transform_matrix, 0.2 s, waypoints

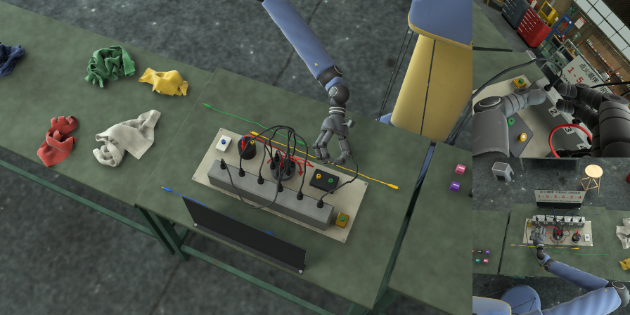R 715 -214 1057, 90 33 -28, 44 -65 62, 17, tips 0 -21 159, 15 20 160, -15 19 160. Base. Camera 1499 11 2623, -36 -31 -88, -50 86 -9
matrix: -0.023 0.435 0.900 0.715 0.679 -0.654 0.334 -0.214 0.733 0.619 -0.280 1.057; gripper: 0.017; thumb: 0.000 -0.021 0.159; index: 0.015 0.020 0.160; middle: -0.015 0.019 0.160
base: 0.000 0.000 0.000

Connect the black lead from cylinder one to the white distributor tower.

matrix: -0.249 0.456 0.854 0.678 0.947 -0.071 0.313 -0.219 0.204 0.887 -0.415 1.064; thumb: 0.000 -0.022 0.159; middle: -0.015 0.020 0.160
